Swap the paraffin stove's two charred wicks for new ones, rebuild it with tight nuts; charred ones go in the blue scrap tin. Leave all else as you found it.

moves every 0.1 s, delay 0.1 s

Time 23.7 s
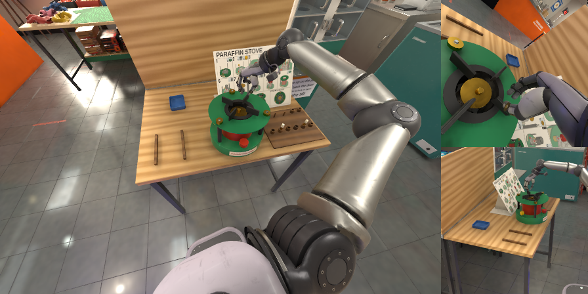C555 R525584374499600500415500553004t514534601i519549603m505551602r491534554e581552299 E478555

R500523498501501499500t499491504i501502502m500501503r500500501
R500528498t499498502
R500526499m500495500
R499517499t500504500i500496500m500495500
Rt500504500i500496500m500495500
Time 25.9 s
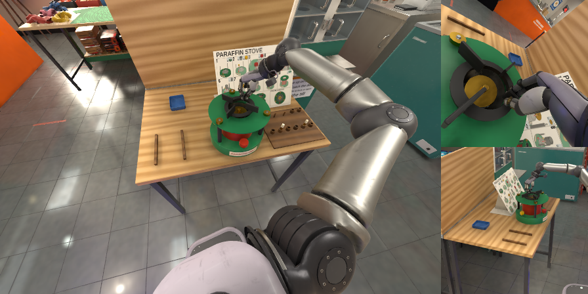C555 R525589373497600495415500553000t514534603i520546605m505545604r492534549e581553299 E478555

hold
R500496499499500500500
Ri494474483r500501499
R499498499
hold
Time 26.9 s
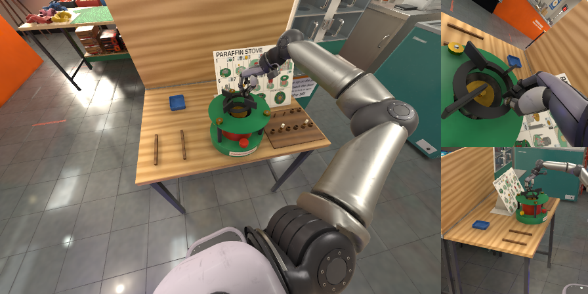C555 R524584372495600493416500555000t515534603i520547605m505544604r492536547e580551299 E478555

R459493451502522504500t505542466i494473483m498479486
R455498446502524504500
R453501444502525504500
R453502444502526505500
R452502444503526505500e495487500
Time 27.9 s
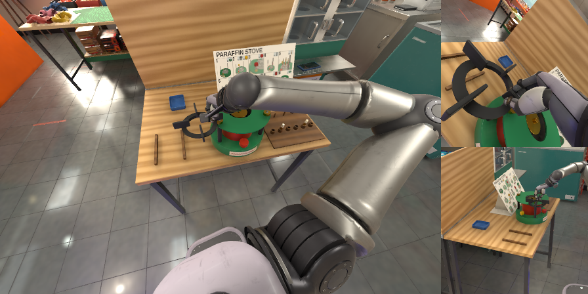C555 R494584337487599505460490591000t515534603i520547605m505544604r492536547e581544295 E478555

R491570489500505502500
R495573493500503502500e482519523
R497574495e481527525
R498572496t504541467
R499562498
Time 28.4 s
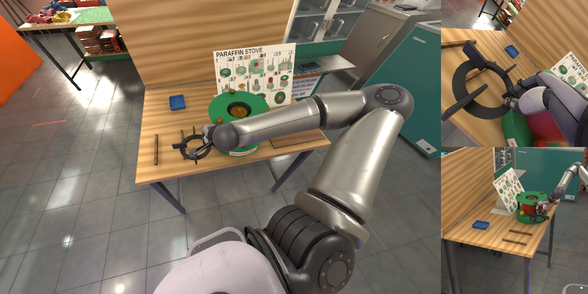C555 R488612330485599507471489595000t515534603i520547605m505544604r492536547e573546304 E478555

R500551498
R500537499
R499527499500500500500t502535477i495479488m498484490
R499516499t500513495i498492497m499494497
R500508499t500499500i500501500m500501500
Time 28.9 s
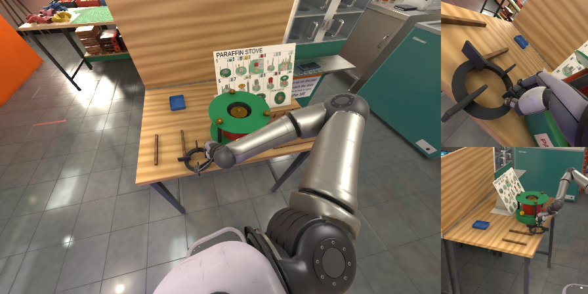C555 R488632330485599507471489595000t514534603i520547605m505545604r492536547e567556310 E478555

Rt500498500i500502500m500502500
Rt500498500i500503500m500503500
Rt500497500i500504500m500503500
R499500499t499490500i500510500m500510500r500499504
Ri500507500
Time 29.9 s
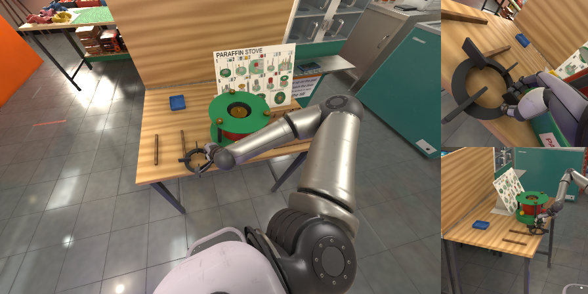C555 R488634330485599507472489595023t513522604i520557605m505557605r492534554e567557311 E478555

hold
Rt499496501
hold
R500502499t498496501
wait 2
R500488499
R500473499
R500452499t499499500
R500437500t501502499
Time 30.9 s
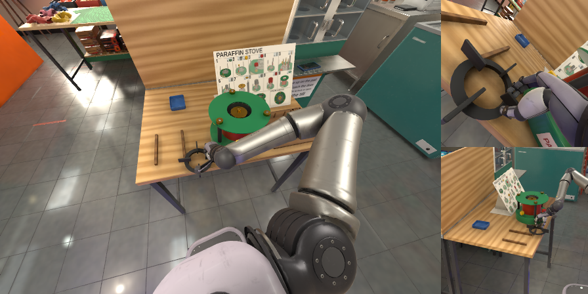C555 R488632330485599507471489595027t512518605i520557605m505557605r492534555e568555310 E478555

R500429502t501503499
R502427507500499499500t501498500i500504500m500504501
R505429515500498498500t500494500i500507500m500508500
R509432525500497498500t500494500e518486478
R512438535499496497500m500504500e515493483
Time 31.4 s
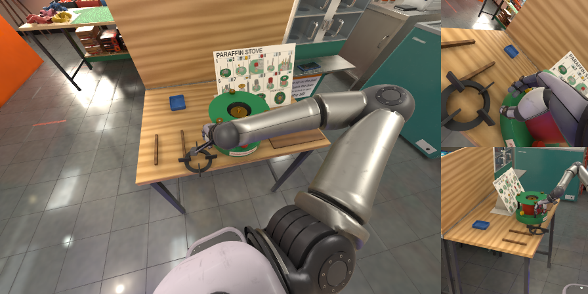C555 R489606332486599507471489595031t513518605i520561606m505561605r492534555e575545302 E478555

R516447544499496497500
R519462554498495496500
R522476561498494496500
R524488566498493495500
R525495569499493495500
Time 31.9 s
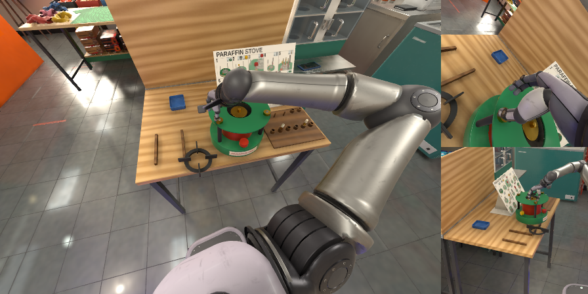C555 R495586350490599504465492593038t512514605i520564605m505565605r492534555e578542297 E478555

R526499570499493495500
R525500569500493495500
R525500566500494495500
R523499561500494495500
R518499549500495496500
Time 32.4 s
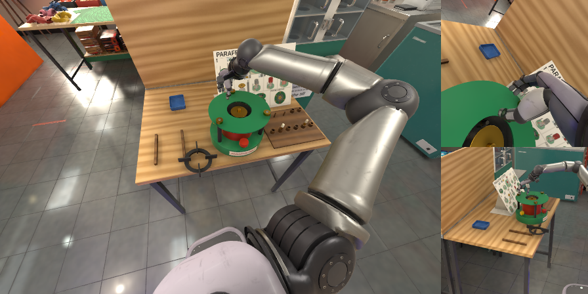C555 R506586377496600501456497590038t512514605i520564605m505565605r492534555e572543303 E478555

R513499536500496497500
R507499521
hold
hold
hold
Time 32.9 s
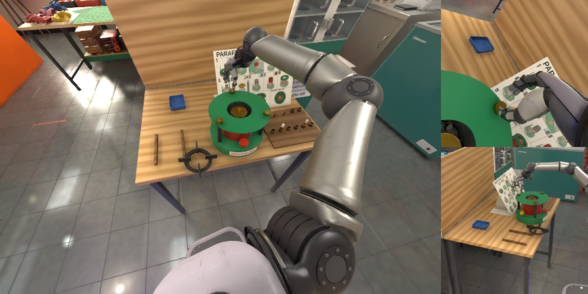C555 R511586390500600500451500587038t512514605i520564605m505565605r492534555e564545308 E478555

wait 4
R500498499
hold
hold
hold
R490499504e491503506
R482501508
R480511510
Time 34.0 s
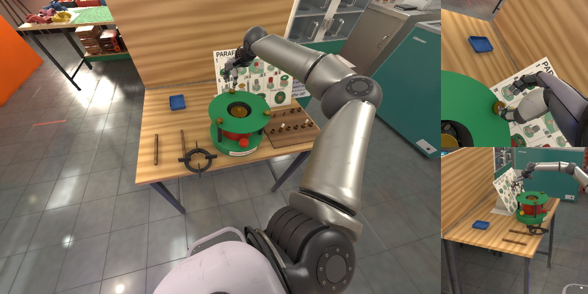C555 R511585391500600500452500587038t512514605i520564605m505565605r492534555e563545309 E478555

R483522508
R490526505
R497523501
R506514497
R514507494
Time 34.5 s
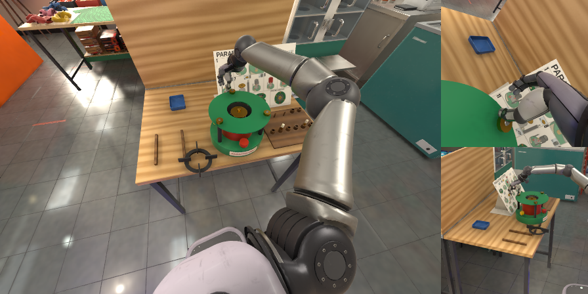C555 R505593395500600500451500587038t512514605i520564605m505565605r492534555e558548312 E478555

R518501494
R519499497
R517499503
R515499508t494497500
R511499513500500499500t490499500
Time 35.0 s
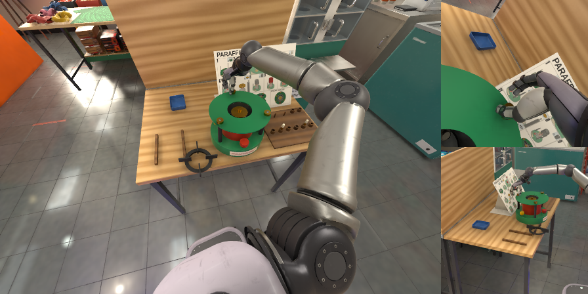C555 R510594393500600500452500587037t519515605i520564605m505565605r492534555e563548310 E478555

R505500515t489503499
R497500515t490508499
R490500512t495510499
R485498507t499508499
R484498501t502506500
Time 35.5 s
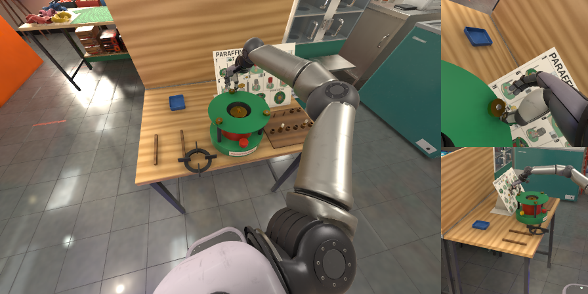C555 R512595398500600500452500588041t506512604i520564605m505565605r492534555e558550312 E478555

R484497496t505505500
R486498491t507504501
R490498486t509501501e508497496
R495499483t510497502e514498494
R502499483t509493502
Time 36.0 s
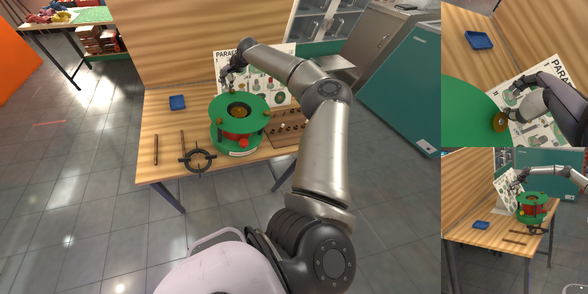C555 R507594398500600500451500587030t507522603i520564605m505565605r492534555e556549313 E478555

R508500485t506490502
R513500490t503489501
R516500496t499488501
R516500502t496490500
R514500507t493492500
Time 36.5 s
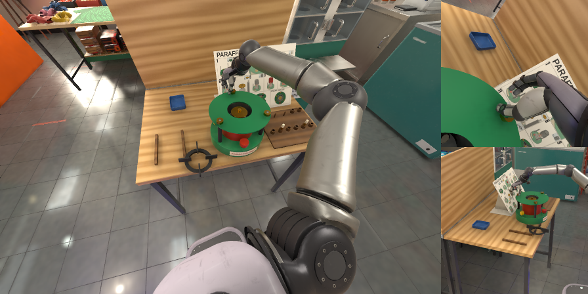C555 R509594394500600500452500587035t520517605i520564605m505565605r492534555e562549311 E478555

R509500511t492496499
R504499514t490501499
R497499514t491505500
R491498512t494509500
R486499507t497511500
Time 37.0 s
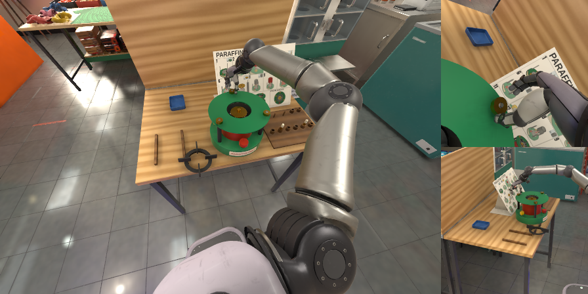C555 R513594397500600500452500588049t511504604i520564605m505565605r492534555e560550312 E478555

R484499502t501512500
R483499496t504511500
R485499491t508510500
R489499486t511506501
R494499483t513500501
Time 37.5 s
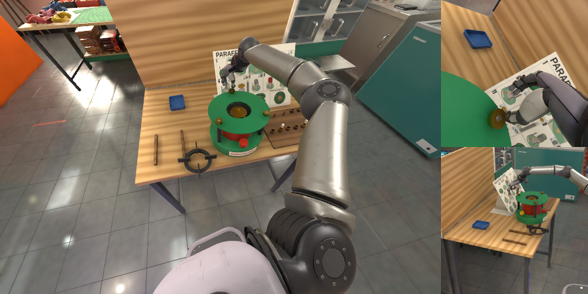C555 R508594399500600500451500587034t503519603i520564605m505565605r492534555e556550313 E478555

R502499483t512495502
R508500485t508491502
R513500491t504490501
R514500495t500489501
R512499498t496490501
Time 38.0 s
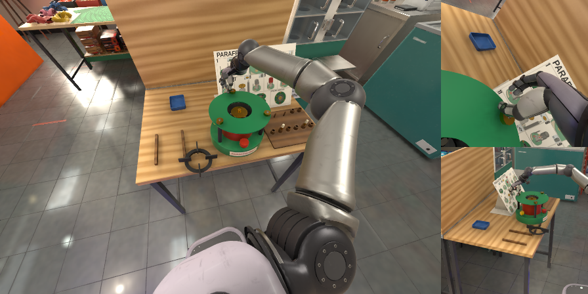C555 R508594394500600500451500587031t519522604i520564605m505565605r492534555e561548311 E478555

Rt494493500
Rt492496500
Rt491499500
Rt492502500
Rt495504500
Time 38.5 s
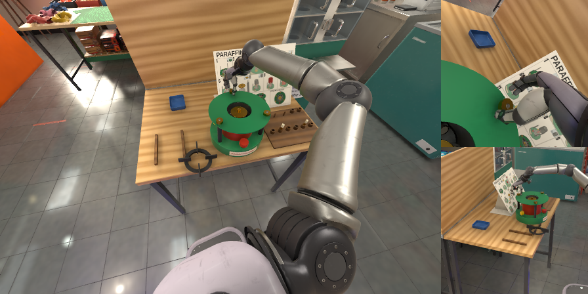C555 R512594393500600500452500588044t514508605i520564605m505565605r492534555e563548310 E478555

R500499500t497505500
R502499503t498506500
R505499508t499506499
R504499512t499507499
R501499514t499508499
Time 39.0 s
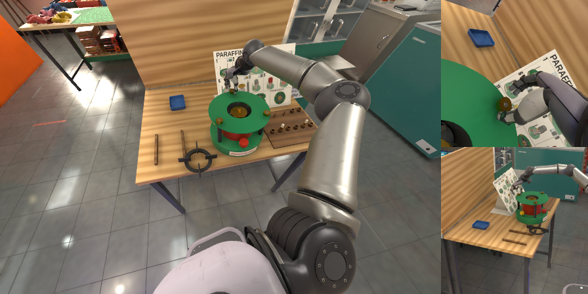C555 R513594395500600500452500588044t511509605i520564605m505565605r492534555e562548311 E478555

R495499514t500509499
R489499511t502510499
R485499507
R483498502t505508500
R483498495t506506500
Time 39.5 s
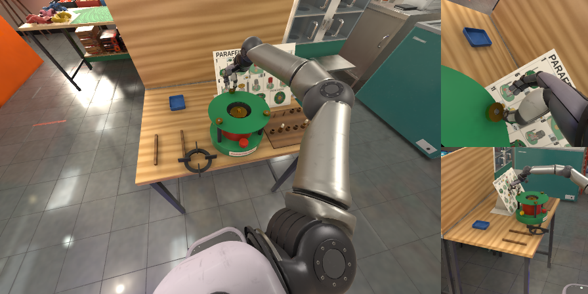C555 R511594399501600500452500587036t507516603i520564605m505565605r492534555e557549313 E478555

R485499490t507502501e502500499
R490499486t508498501
R496499484t507495501
R503499484t505492501
R508500486t502491501
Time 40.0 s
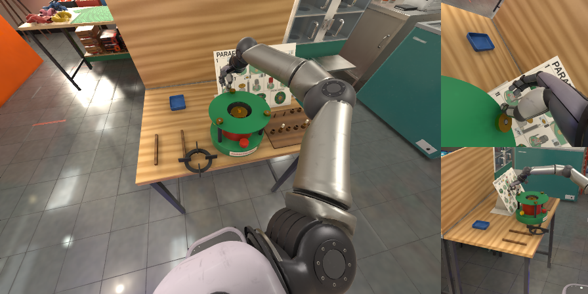C555 R507594396501600500451500587030t516522603i520564605m505565605r492534555e558549312 E478555

R512499491t499491501
R515500496t497491501
R515500502t495492501
R513500507t493494501
R509499512t491497500
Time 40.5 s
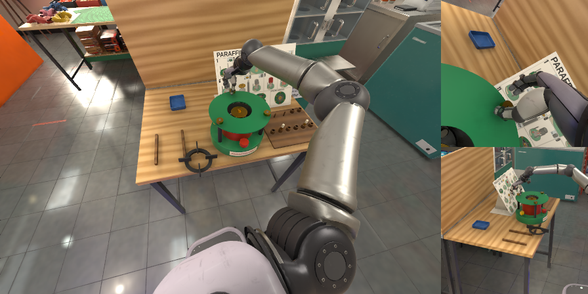C555 R511594394500600500452500588040t520512605i520564605m505565605r492534555e563548311 E478555

R503499514t490502500
R496499514t492506499
R490499512t495509499
R486499507t499509499
R484499501t502508500
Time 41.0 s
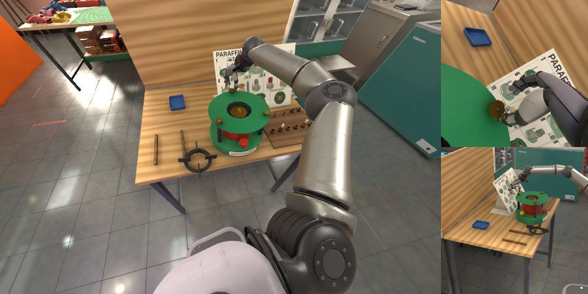C555 R512594399500600500452500588043t506509604i520564605m505565605r492534555e558550312 E478555

R484498495t505508500
R485498490t508506500
R489499486t510503501
R494499483t510498501
R503500484t507495501
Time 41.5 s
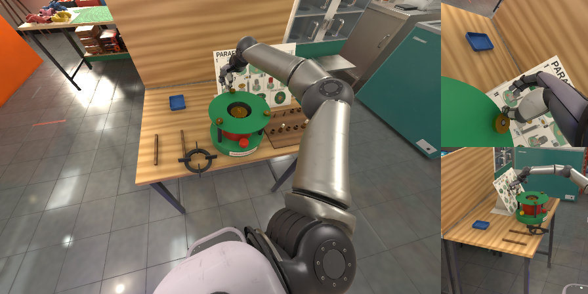C555 R507594397501600500451500587031t511521603i520564605m505565605r492534555e557549313 E478555

R509500487t504493501
R513500492t501493501
R514499495t498494501
R513499494t496496500
R512499490t494500500i500495500m500496500
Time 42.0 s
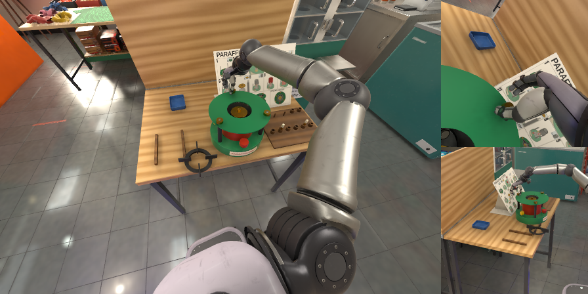C555 R511594393500600500452500588040t519512605i520564605m505565605r492534555e562547310 E478555

R508499490t495501500m500495500
R504498491i500494500m500495500
Ri500494500m500495500
Ri500494500m500495500
Ri500494500m500495500
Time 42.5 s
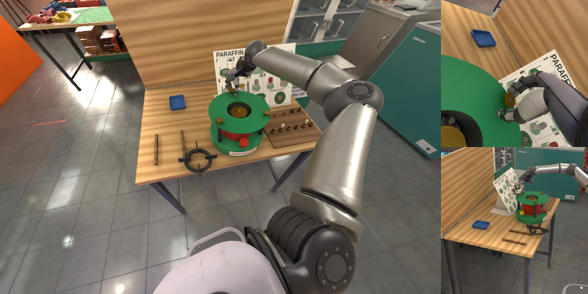C555 R513593390500600500452500588033t513512605i520557606m505558605r492534555e566547308 E478555

Ri500494500m500495500
Ri500499500m500497500
Rt500507499i499496499m500498499
Rt500514498i499494498m500495498r500500498
Rt501520496i498490496m499492496
Rt501516496i498490496m499491496r500500497
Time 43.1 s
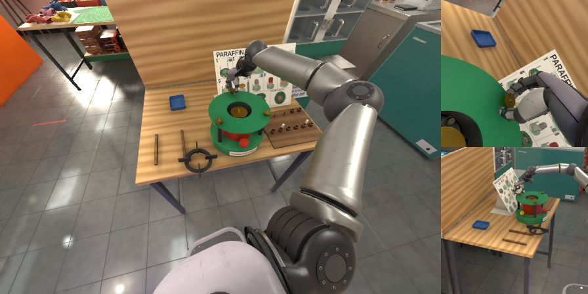C555 R513593390500600500452500587023t513518604i520553606m505555605r492534555e566547308 E478555

Rt501516495i498487496m500489496
Rr500500498
Rm500489496r500500498
Rt501516496r500500498
R501497498r500500498
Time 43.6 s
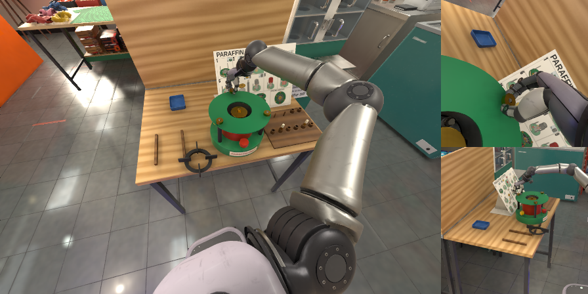C555 R513594390500600500452500587018t513521604i520551606m506553605r492534551e566547308 E478555

R501494497
R501492497r500501498
R500491497
R500491498
R500489498
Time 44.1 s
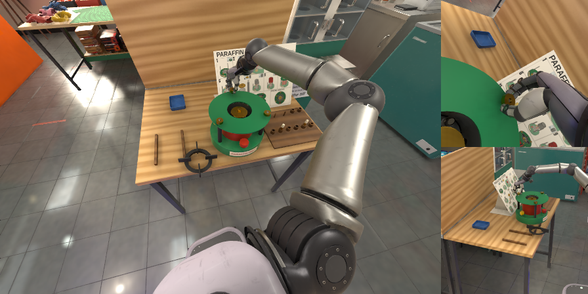C555 R513592390500600500452500587018t513522604i520551606m506553605r492534548e566546307 E478555

R500489498t501516495r500501499e501501499
R500490498
R501492498
hold
hold
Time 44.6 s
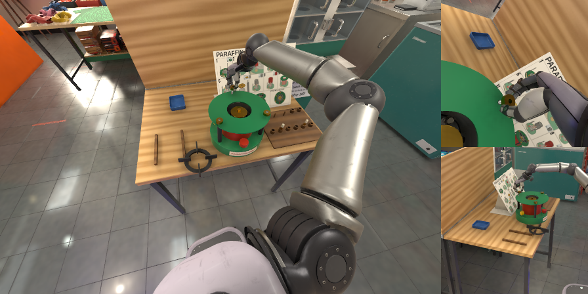C555 R513589390500600500452500587018t513520604i520550605m506552605r492536547e566546308 E478555

Rt501518495i498491497m499491497r500501500
hold
hold
R505488495
R513479491
